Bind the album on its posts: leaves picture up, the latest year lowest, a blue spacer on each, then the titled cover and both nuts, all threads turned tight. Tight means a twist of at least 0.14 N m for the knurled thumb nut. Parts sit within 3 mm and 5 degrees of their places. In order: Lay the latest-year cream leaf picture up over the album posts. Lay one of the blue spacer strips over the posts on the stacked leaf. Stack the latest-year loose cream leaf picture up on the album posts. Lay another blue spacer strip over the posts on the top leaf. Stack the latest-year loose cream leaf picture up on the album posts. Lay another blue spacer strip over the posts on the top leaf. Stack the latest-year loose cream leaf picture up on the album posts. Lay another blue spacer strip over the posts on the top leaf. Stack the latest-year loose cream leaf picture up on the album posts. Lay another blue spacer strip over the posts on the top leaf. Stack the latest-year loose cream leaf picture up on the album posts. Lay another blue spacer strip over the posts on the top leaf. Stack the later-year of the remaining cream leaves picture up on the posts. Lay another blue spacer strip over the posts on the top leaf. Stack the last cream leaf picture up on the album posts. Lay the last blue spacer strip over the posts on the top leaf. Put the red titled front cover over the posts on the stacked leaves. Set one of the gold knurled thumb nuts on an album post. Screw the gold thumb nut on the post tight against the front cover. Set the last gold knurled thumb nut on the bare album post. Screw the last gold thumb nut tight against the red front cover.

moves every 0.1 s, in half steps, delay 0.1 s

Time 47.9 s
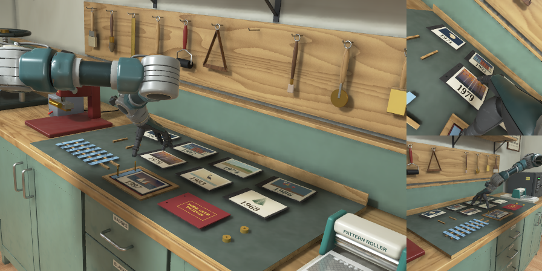C518 R469628611497600504564499577096t515483621i524623615m504626620r485627613l472576609e478549518

R594500608
R594500610502498499500e480514591
R591500607501498498500
R588498602501498498500
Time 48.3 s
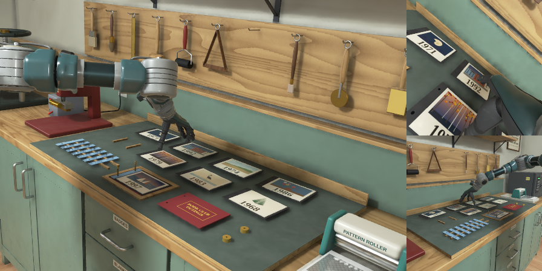C518 R488629634496600504563499578096t515483621i524623615m504626620r485627613l472576609e474552536

R571510581
R553518562
R530526533
R512524513
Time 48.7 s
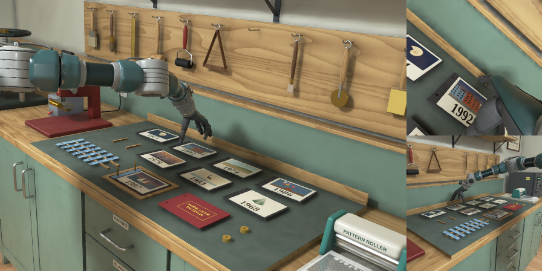C518 R500630649496600505562499578096t515483621i524623615m504626620r485627613l472576609e468556550

R502518499
R497510497
R499504496499500498500
hold
